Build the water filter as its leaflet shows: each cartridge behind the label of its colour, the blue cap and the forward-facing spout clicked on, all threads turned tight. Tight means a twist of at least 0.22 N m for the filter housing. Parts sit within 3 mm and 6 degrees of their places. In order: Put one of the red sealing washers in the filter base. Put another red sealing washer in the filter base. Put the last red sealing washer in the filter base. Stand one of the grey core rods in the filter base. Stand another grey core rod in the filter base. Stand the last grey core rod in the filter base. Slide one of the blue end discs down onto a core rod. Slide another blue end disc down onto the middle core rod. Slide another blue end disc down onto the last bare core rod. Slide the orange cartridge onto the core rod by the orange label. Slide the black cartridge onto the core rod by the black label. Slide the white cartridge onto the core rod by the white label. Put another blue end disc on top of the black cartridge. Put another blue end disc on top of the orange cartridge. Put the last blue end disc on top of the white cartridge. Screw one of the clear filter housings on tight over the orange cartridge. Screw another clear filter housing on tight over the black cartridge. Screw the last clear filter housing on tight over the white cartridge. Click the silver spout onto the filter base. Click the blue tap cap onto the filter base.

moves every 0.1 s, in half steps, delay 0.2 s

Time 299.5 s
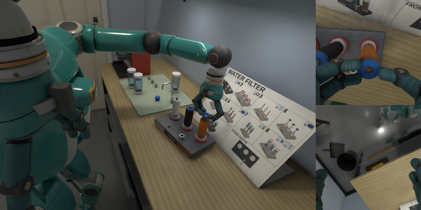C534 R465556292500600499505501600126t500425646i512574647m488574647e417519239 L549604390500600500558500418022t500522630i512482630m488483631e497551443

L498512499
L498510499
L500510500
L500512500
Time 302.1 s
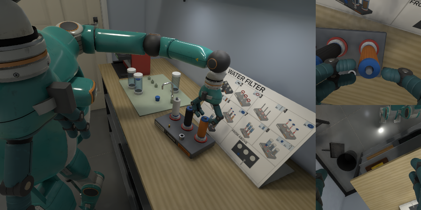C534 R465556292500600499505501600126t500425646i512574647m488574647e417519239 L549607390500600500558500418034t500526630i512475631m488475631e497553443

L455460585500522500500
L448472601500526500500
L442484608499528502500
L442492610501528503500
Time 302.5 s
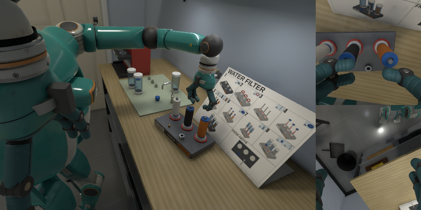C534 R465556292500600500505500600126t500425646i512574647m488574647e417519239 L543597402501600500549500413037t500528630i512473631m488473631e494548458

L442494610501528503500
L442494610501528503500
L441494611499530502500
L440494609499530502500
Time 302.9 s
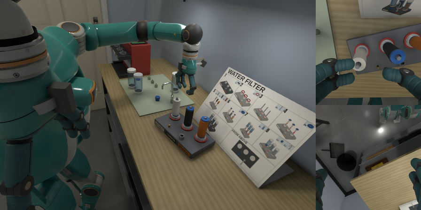C534 R465556292500600500505500600126t500425646i512574647m488574647e417519239 L530595425501600500530500405038t500528630i512473631m488473631e482547481

L440494609502528501500
L442494610502528501500
L442494610500528500500
L442496610500528500500
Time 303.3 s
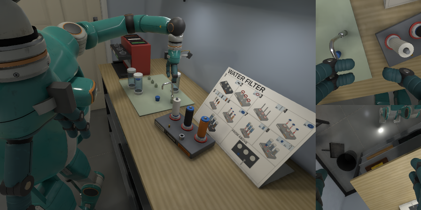C534 R465555292500600500505500600126t500425646i512574647m488574647e417519239 L517593448501600500509500400038t500528630i512473631m488473631e463542499

L441496611500530500500
L441498611502530501500
L442500608502528501500
L442504610502528501500
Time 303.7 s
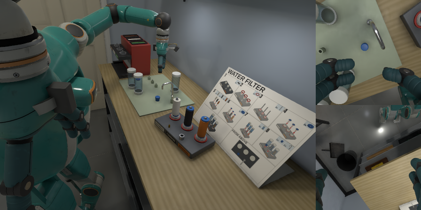C534 R465556292500600500505500600126t500425646i512574647m488574647e417519239 L505592472501600500487500401038t500528630i512473631m488473631e440532509

L443508610500530500500
L441512611500530500500e434454484
L442518608500528500500e447468486
L442526608500528500500e459478489
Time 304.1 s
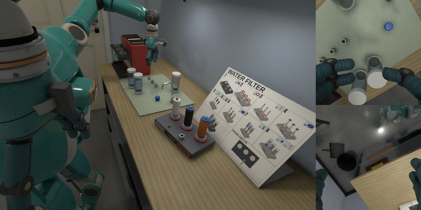C534 R465556292500600499505501600126t500425646i512574647m488574647e417519239 L492593495500600500467500406038t500528630i512473631m488473631e420518508

L444536604502528501500
L448546595502526501500
L454558584502524501500
L462568571502520501500
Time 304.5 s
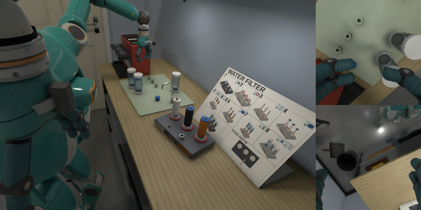C534 R465555292501600499505501600126t500425646i512574647m488574647e417519239 L480598518500600499449500414038t500528630i512473631m488473631e411513506

L471578557502516501500
L479586539500510500500
L486590524501506498500
L492586512503504499500
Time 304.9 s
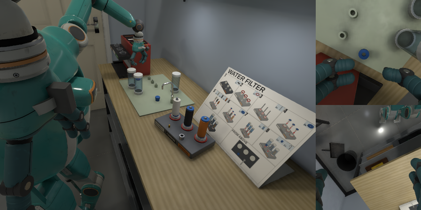C534 R465556292500600499505501600126t500425646i512574647m488574647e417519239 L471613533499600500436499423038t500528630i512473631m488473631e413516508

L497576505
L499564502
L500546500
L500522500
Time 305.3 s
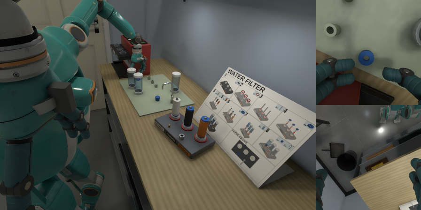C534 R465555292500600499505501600126t500425646i512574647m488574647e417519239 L469631537500600500434500425038t500528630i512473631m488473631e420523510

hold
hold
L501500498
L502504501
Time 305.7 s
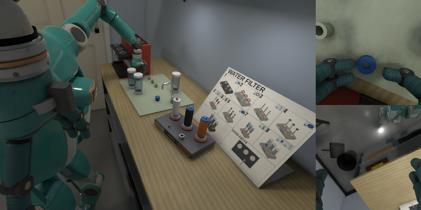C534 R465555292500600499505501600126t500425646i512574647m488574647e417519239 L469637537500600500434500425038t500528630i512473631m488473631e422527511

L503506504
L501508503
L502510501
L500510500
L500510500
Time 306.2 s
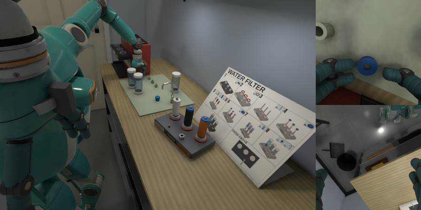C534 R465556292500600499505501600126t500425646i512574647m488574647e417519239 L470638537500600500434500425038t500528630i512473631m488473631e423527511

L500510500
L500510500
L500510500
L500500500
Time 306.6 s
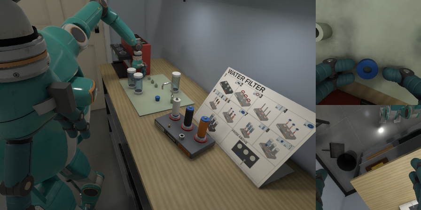C534 R465556292500600499505501600126t500425646i512574647m488574647e417519239 L470640537500600500434500425038t500528630i512473631m488473631e424529512

hold
hold
hold
hold
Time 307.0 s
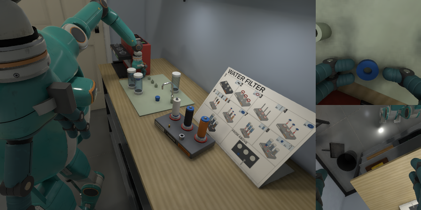C534 R465556292500600499505501600126t500425646i512574647m488574647e417519239 L470640538500600500434500425038t500529630i512473631m488473631e424529512

hold
Lt500497500i500502500m500502500
Lt500493500i500505500m500505500
Lt500494500
Li500505500m500505500
Lt500498500i500505500m500505500
Li500505500m500505500
Lt500498500i500505500m500505500
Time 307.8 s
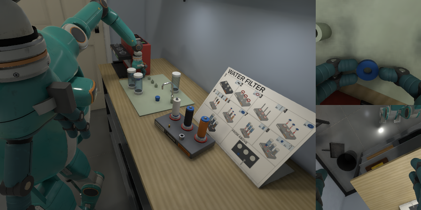C534 R465556292500600499505501600126t500425646i512574647m488574647e417519239 L470640538500600500434500425027t500523630i512478631m488478631e424529512

Lt500502500i500499500m500505500
L498500499t500500499i500501499m500501499
Lt500497498i500503498m500502498
Lt500495498i500504498
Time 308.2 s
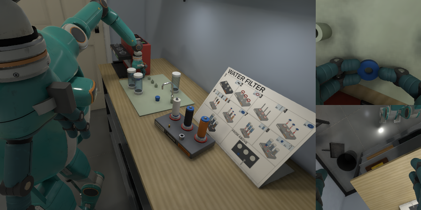C534 R465556292500600499505501600126t500425646i512574647m488574647e417519239 L470640538500600500434500425023t500522630i512481631m488482631e424529512

L499498502t500497499i500502499m500501499
L499496502t500497499i500502499m500502499
L502496501i500503499
L501496498t500496498i500504499m500503499
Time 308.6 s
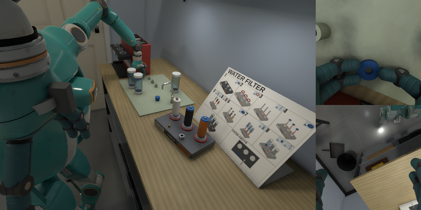C534 R465556292500600499505501600126t500425646i512574647m488574647e417519239 L470640537500600500434500425023t500522629i512481630m488483630e424529512

L500492500
L500488500
L500490500m500503499
hold
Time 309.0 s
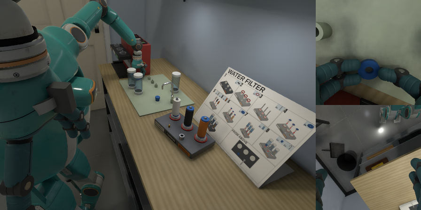C534 R465556292500600499505501600126t500425646i512574647m488574647e417519239 L470639538500600500434500425022t500522629i512481630m488483630e423528512

L502498501
hold
hold
L500482500
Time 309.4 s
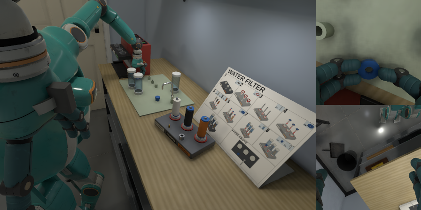C534 R465556292500600499505501600126t500425646i512574647m488574647e417519239 L470638538500600500434500425022t500522629i512481631m488483631e423527511

L500456500
L500426500
L500406496
L507400486
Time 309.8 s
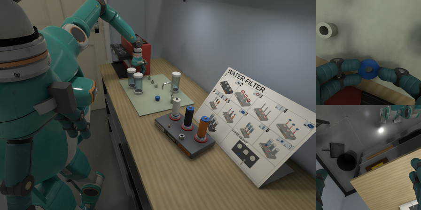C534 R465555292500600499505501600126t500425646i512574647m488574647e417519239 L470633538500600500434500425022t500522629i512481631m488483631e421525511

L515412469t500495498i500505498
L525424448m500504498
L534438428497500501500
L542450411t500494498
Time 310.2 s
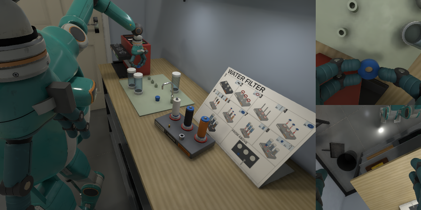C534 R465555292500600499505501600126t500425646i512574647m488574647e417519239 L471614534500600501434501425022t500522629i512482631m488483631e414516507

L549462401
L551474396
L551484391
L552490390
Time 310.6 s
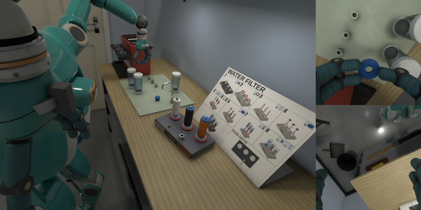C534 R465556292500600499505501600126t500425646i512574647m488574647e417519239 L480602516500600500434500425022t500522630i512482631m488483630e413513506

L551494391
L552496390
L552498390t500496498i500504499m500503499
L552498390e587566503
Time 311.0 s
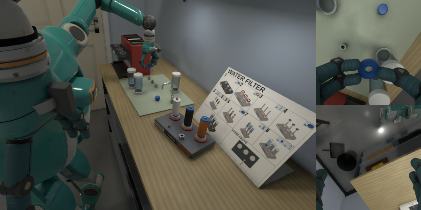C534 R465556292500600499505501600126t500425646i512574647m488574647e417519239 L491600493500600501434500425022t500522630i512482631m488483630e421520509

L552498390e596560492
L552498390498498499500
L551500391
L553496392
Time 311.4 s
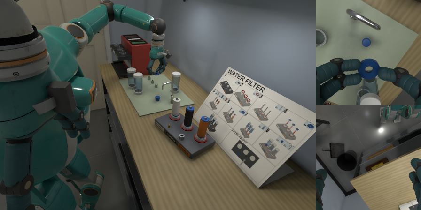C534 R465555292500600499505501600126t500425646i512574647m488574647e417519239 L502599470500600500434500425022t500522630i512482631m488483631e440533509

L552500390
L550502395
L546502402
L534510423
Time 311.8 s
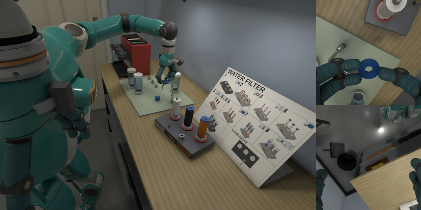C534 R465555292500600499505501600126t500425646i512574647m488574647e417520239 L513599446500600500435500424022t500522630i512482631m488483631e462544500

L521522450
L511520476
hold
hold
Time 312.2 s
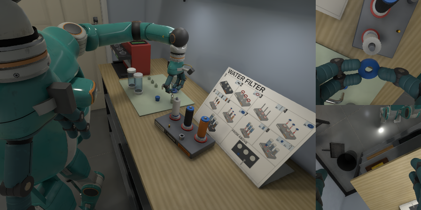C534 R465556291500600499505501600126t500425646i512574647m488574647e417520239 L521601430500600500435500424022t500522630i512482631m488483631e476550489

hold
hold
L501502498
L504502495
L507502494
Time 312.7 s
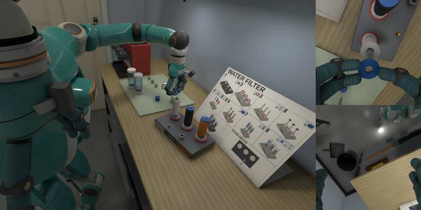C534 R465556292500600499505501600126t500425646i512574647m488574647e417520239 L522602429500600500435500424022t500522630i512482631m488483631e476551488

L508500493
L508500493
L508502493
L508502493
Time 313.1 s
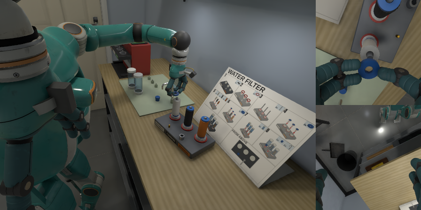C534 R465556292500600499505501600126t500425646i512574647m488574647e417520239 L523602428500600500435500424022t500522630i512482631m488483631e477551487

L508502493
L508504493
L504508495
L504508497
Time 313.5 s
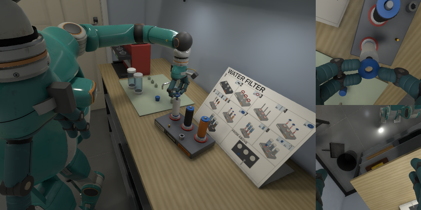C534 R465556292500600499505501600126t500425646i512574647m488574647e417520239 L525603426500600500435500424022t500522630i512482631m488483631e479551485

L501510498
L500512500
L498512499
L500500500
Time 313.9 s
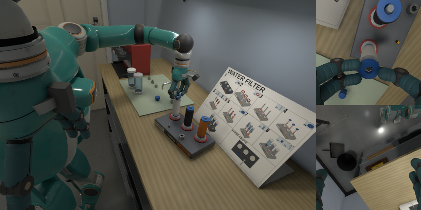C534 R465555292500600499505501600126t500425646i512574647m488574647e417520239 L525605426500600500435500424022t500522630i512482631m488483631e479552484

L500494500
hold
hold
hold
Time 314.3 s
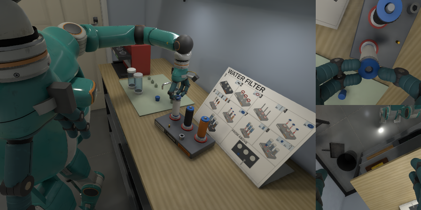C534 R465556292500600499505501600126t500425646i512574647m488574647e417520239 L525605426500600500435500424022t500522630i512482631m488483631e479553484

hold
L497480501
L496462505
L488464512
L481484517502500501500
